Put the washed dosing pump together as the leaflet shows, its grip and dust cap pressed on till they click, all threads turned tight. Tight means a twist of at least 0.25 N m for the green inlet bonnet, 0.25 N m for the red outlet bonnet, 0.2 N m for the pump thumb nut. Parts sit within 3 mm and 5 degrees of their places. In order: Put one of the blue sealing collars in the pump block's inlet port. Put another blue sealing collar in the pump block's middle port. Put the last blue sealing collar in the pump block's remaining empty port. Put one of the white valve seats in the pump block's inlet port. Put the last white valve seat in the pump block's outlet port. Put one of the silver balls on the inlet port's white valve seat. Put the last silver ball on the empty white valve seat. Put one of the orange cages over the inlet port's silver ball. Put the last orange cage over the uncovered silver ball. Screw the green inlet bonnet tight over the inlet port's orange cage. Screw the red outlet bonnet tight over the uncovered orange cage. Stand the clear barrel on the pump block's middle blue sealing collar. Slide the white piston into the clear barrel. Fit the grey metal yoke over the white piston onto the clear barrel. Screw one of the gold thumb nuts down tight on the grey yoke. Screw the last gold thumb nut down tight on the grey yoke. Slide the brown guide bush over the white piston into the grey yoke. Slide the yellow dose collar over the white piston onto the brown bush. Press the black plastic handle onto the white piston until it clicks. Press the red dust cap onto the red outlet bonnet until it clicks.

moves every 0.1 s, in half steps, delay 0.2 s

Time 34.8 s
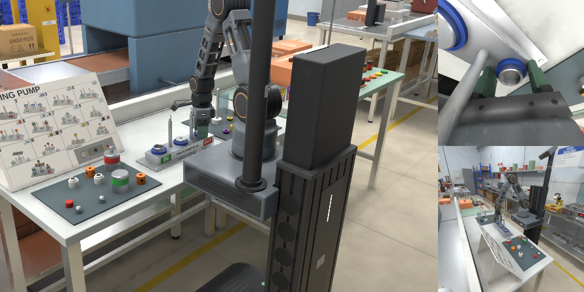C525 R491671645500600501482499598061e514547607

R500388500
R499384498500500500481
R495388494
R485398489499498498500
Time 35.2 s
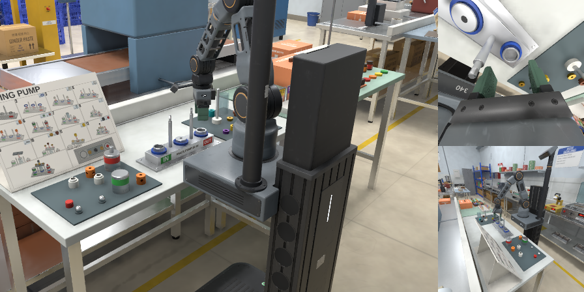C525 R491649645500600501482499598061e524540591

R465428470499494498500
R441460447500492500500
R419484427500490500500
R409496417498488501500
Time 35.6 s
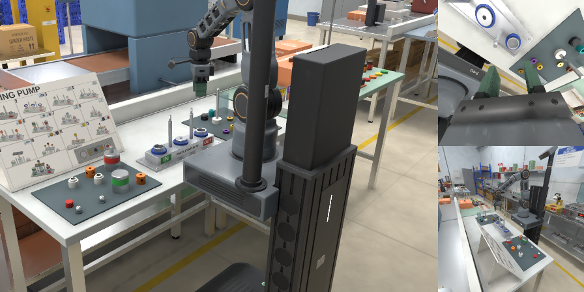C525 R484630638500600501478499598042e530538581

R403500414498486501500
R402502412498488501500
R402502412498490501500
R402502412500492500500
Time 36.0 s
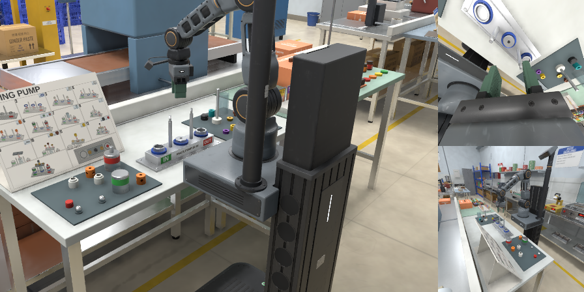C525 R466629622500600501470499596042e526538580

R401502411500494500500
R399502409498496501500
R399502409
R403508411
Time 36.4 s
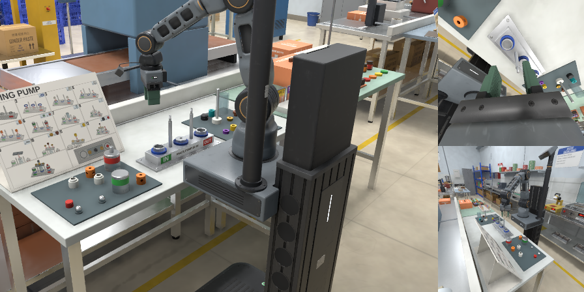C525 R443629600500600501465499594042e515540580

R403528411498504501500
R402550412498508501500
R407572419498508501500
R411586420498508501500
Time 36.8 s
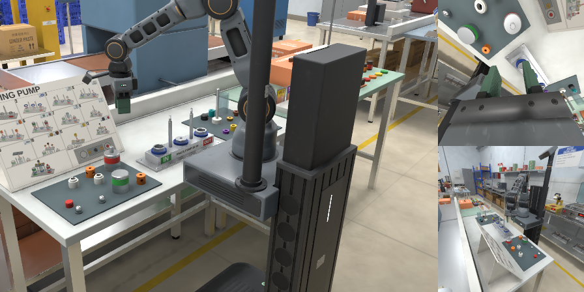C525 R425633584500600501467499594042e498546576

R416592424498510501500
R419596427498512501500
R428596435500512503500
R440594446500510503500
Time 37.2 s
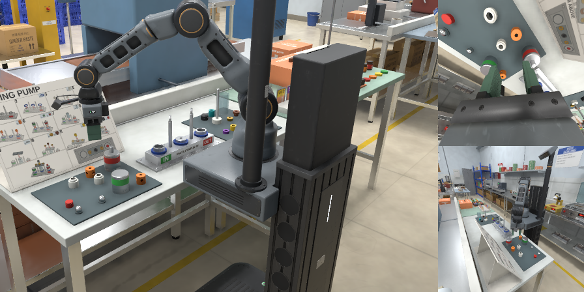C525 R407651567501600500473500596042e478562570

R462574467
R482550484500502500500
R495524497
hold
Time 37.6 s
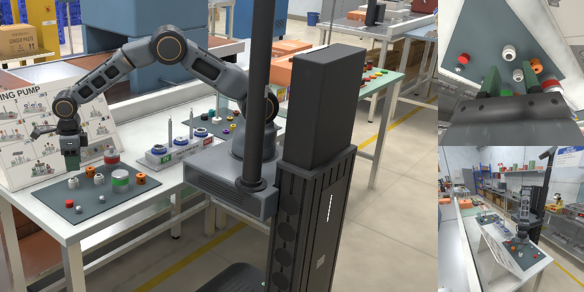C525 R396668557500600501479499598042e468576565

R500502500
hold
hold
hold
R501508502
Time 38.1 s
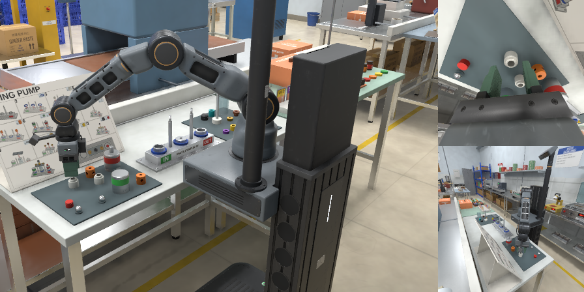C525 R395670557500600501479499598042e467576565

R501520502498500501500
R500532500
R500538500
R500532500
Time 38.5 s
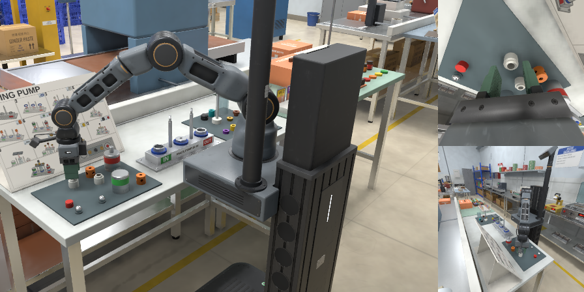C525 R396675557500600500479500598042e466578565

R500524500
R500512500
hold
hold
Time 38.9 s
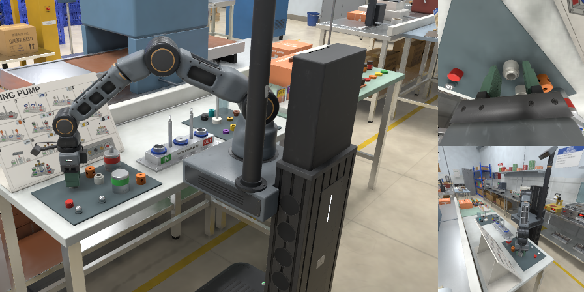C525 R395679557500600500479500598042e465581565

R500498500500500500482
hold
hold
hold
hold
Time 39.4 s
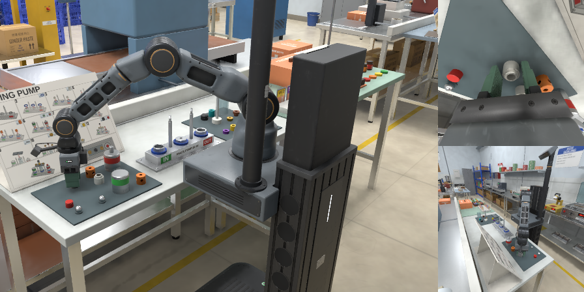C525 R396679557500600500479500598030e465581565

hold
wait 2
R501482502
R503460503
R517428514500498500500
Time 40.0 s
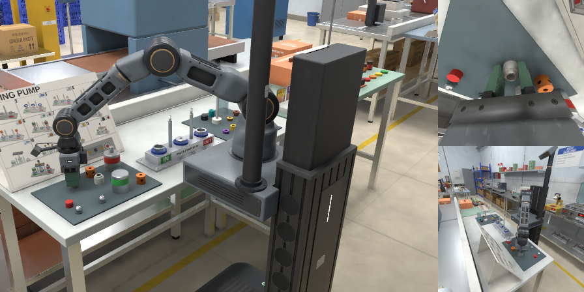C525 R396678557500600500479500598028e465580565

R533404527500496500500
R554396544500494500500
R571404555502492499500
R582414565500490497500
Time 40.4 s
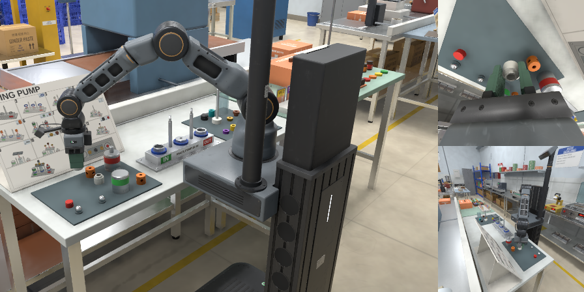C525 R402659562499600500476500597028e475565569

R588428570499490498500
R594456576499492498500
R599480579502494499500
R599496579502496499500
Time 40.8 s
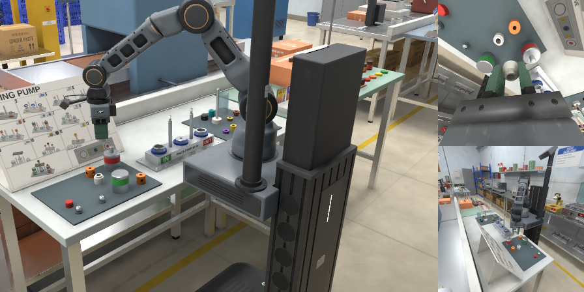C525 R421645577499600499470500595028e493549575

R599504579
R600524581
R596546576
R582568565502502499500
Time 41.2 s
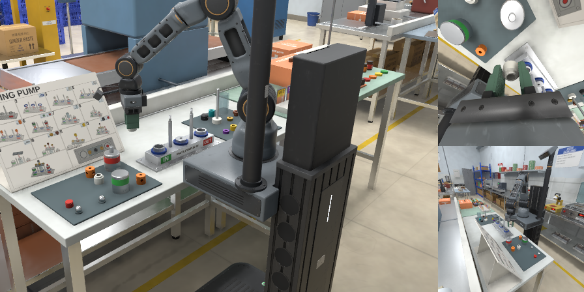C525 R442646594499600500468500595028e506543580

R563578552502504499500
R537564529
R517544514
R505520503
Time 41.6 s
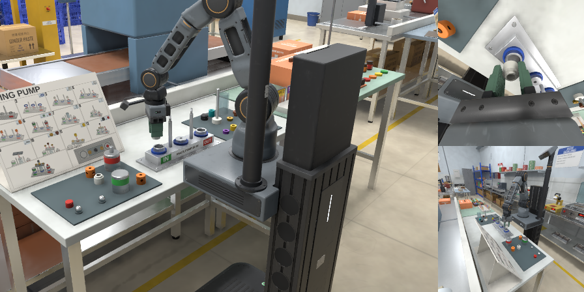C525 R455660605500600500470500595028e504544586

R501506502
hold
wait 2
R500504500
R500508500500502500500
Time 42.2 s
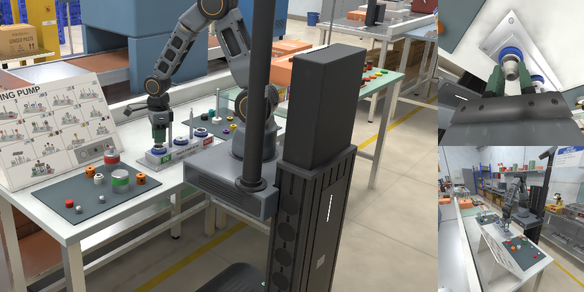C525 R456663606500600500470500595028e503545587

R500508500
R500508500
R500512500
R500516500
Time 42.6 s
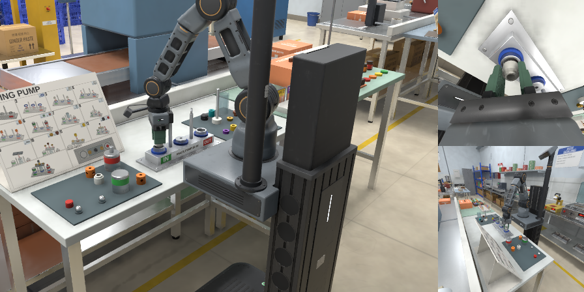C525 R456665606500600500471500596028e501546588

R500518500
R500516500
R500510500
hold
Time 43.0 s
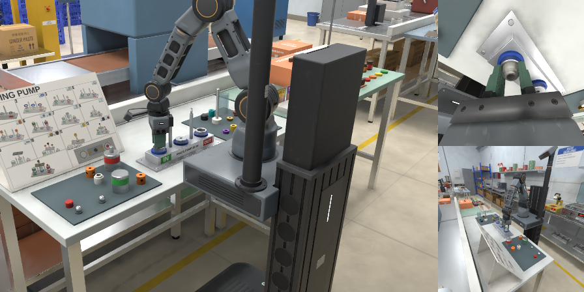C525 R456669606500600500471500596028e498548589

hold
R500500500
hold
hold
hold
R500500500500500500510
R500500500500500500509
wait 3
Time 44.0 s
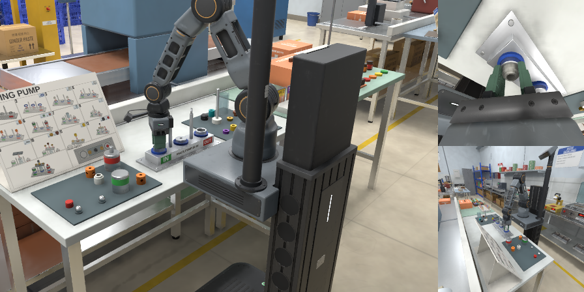C525 R456669606500600500471500596036e498548589

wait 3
R500484500
R500464500
R500436500
R499416498500500500505
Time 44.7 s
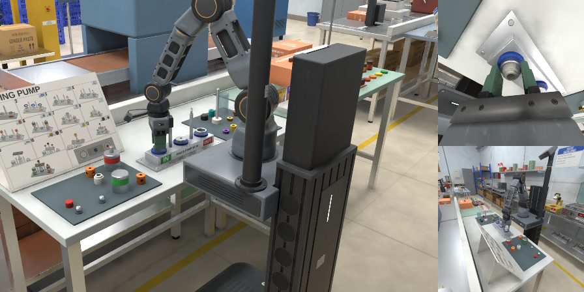C525 R456665606500600500471500596037e501546588

R491420489500502500500
R478438477500506500500
R454466457500512500500
R433488438500518500500
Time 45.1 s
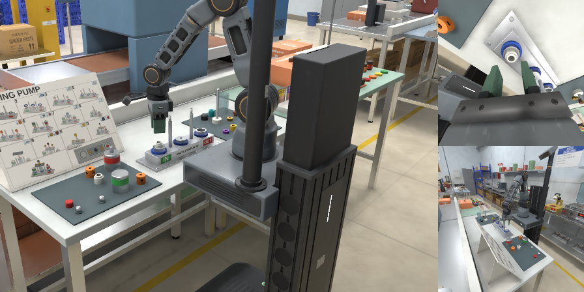C525 R455650604499600500472499596040e512541582

R422500424499522498500
R417502418499526498500
R414508415498530501500
R414520418498530501500
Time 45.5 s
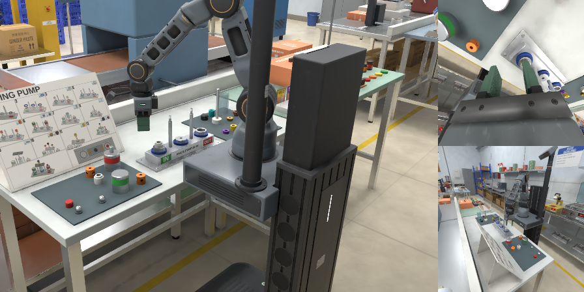C525 R440647590500600500486500599042e503544579

R417542421498532501500
R423564426500532500500
R435578437500528500500
R451580453498522501500
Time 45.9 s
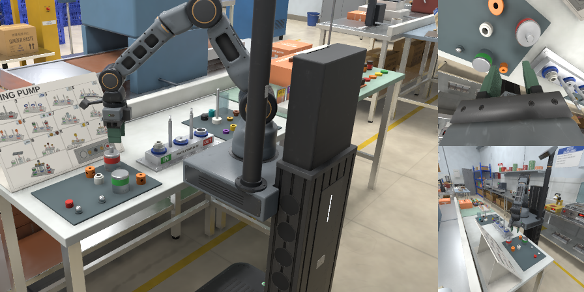C525 R423653573500600500509500600042e487553572

R470562473500512503500
R488540489500506503500
R497518497
hold
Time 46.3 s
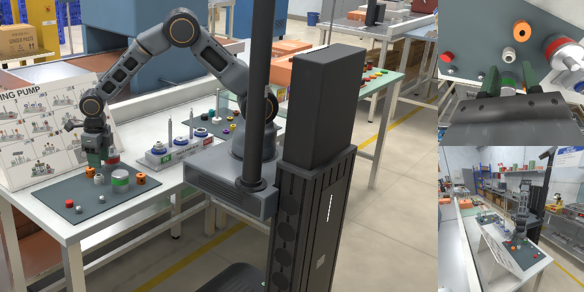C525 R413668564500600501522499598042e477563569

hold
hold
hold
R500510500
R500520500
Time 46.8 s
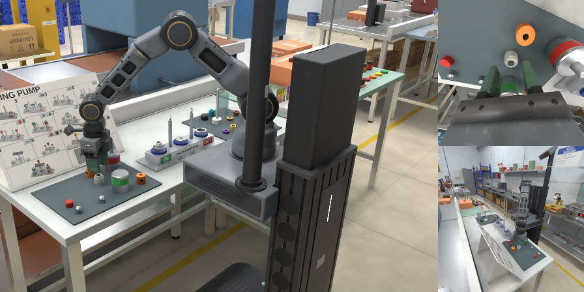C525 R413669564499600500523500597042e477563569

R500532500
R501540502
R498536501
R500526500
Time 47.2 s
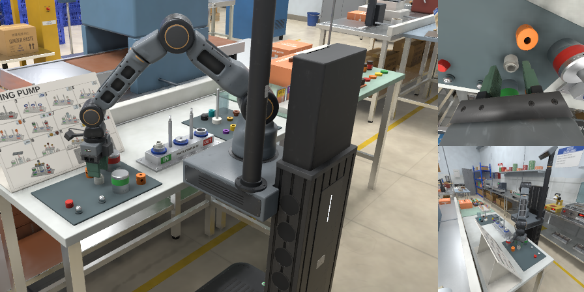C525 R413676564499600500523500597042e474567569

R500512500
hold
hold
R500498500500500500482
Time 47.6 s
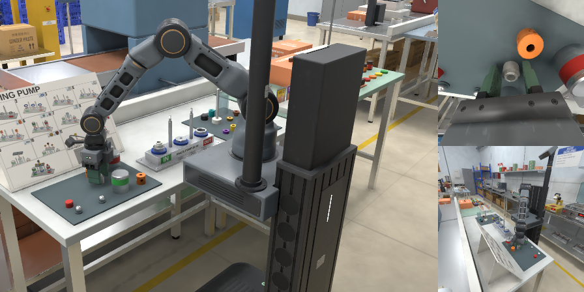C525 R413679564499600500523500597042e472569568

hold
hold
hold
hold
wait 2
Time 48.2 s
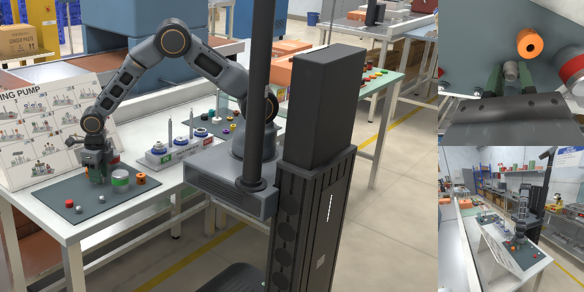C525 R413679564499600500523500597029e472569568

hold
R501482502
R504460505499498498500
R516428516500494500500
R531404531500490500500
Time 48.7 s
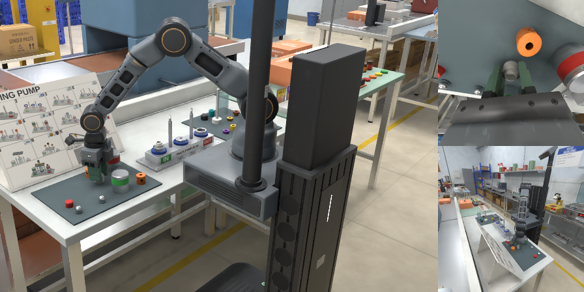C525 R414673564500600500522500598029e474566569

R549394550500484500500
R562400566500480500500
R570406572502480499500
R572406575500480497500
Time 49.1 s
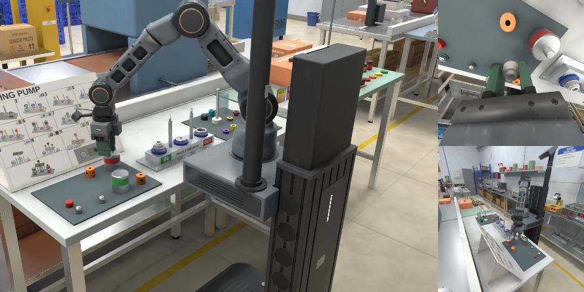C525 R423654574499600500511500599029e490551574

R574408577500480497500
R574412577502482499500
R579424580502484499500
R584438586502484499500
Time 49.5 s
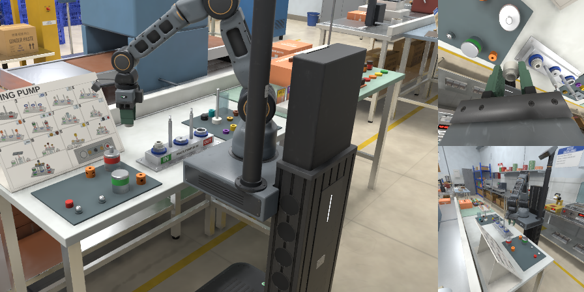C525 R438634590499600500497500600029e510541578

R586464592502486499500
R586488592502488499500
R589500592500490497500
R589500592500492497500
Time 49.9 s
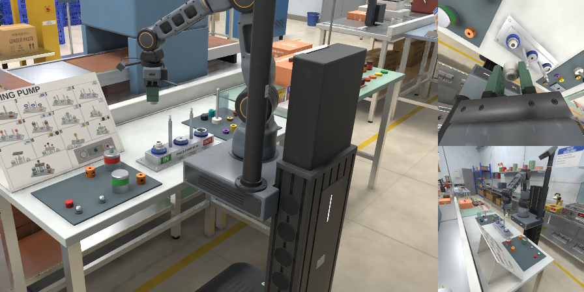C525 R457626609499600500487500599029e526538578

R589500592500494500500
R588502594500494500500
R586510592502494499500
R583524588503494497500
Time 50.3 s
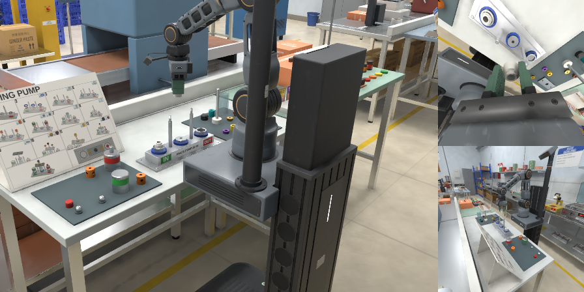C525 R478626631499600499481501598029e531537578

R567552569502496499500
R548578549502498499500
R526596528502498499500
R509602511
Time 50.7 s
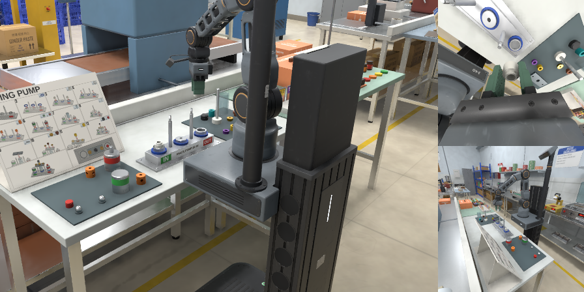C525 R490638644500600500479500598029e528538585

R501602502
R500592500
R500568500
R500542500
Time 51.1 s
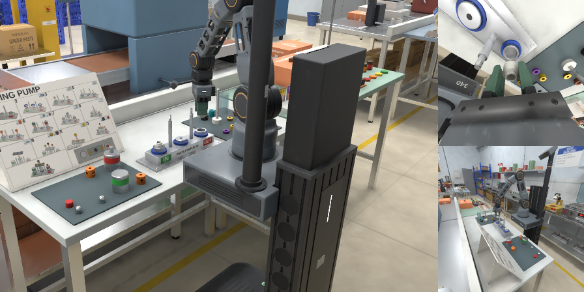C525 R491657645500600500478500598029e519543599

R502520499
hold
hold
hold
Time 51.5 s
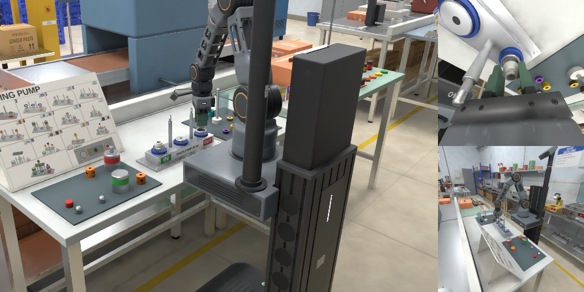C525 R491663645500600500478500598029e517545603

hold
R500502500500500503500
R500504500
R500504500500500503500
R500504500
R500506500
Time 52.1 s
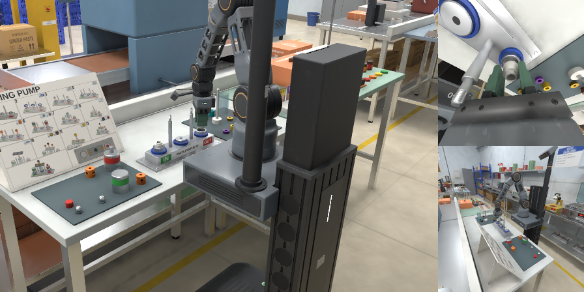C525 R491663645498600500478500598029e517545603

R500510500
R500512500
R500514500
R500516500
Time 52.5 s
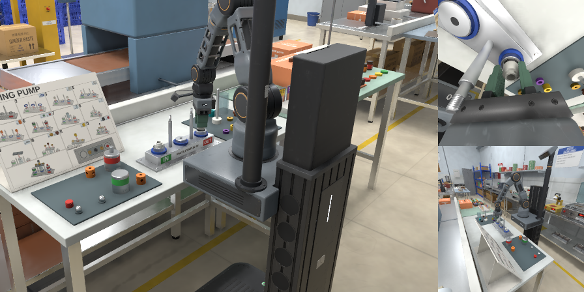C525 R491666645498600500478500598029e516546605

R500516500
R500510500
hold
hold
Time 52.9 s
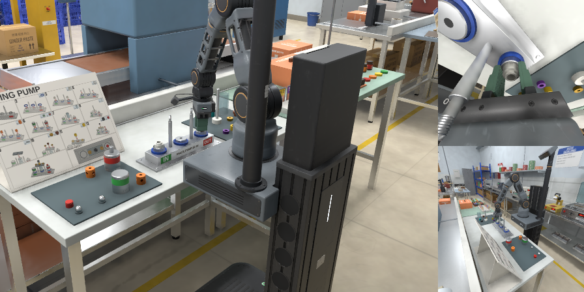C525 R491669645498600500478499598029e515547607

R500500500500500500510
R500500500500500500508
hold
hold
hold
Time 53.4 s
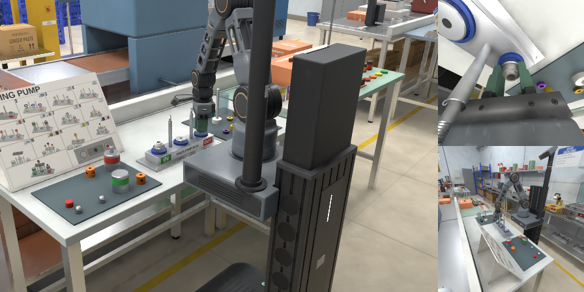C525 R491669645498600500478499598037e515547607

hold
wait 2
R500482500
R500458500
R500424500
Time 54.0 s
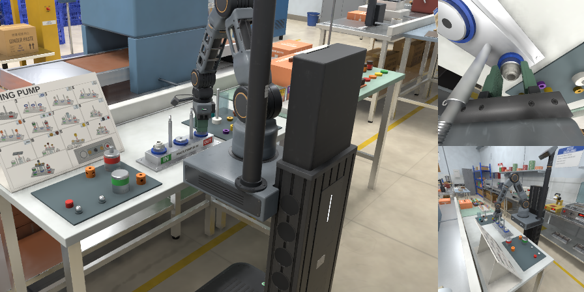C525 R491668645498600500478500598037e515546606

R500400500
R500388500
R496388495500500500494
R486400480
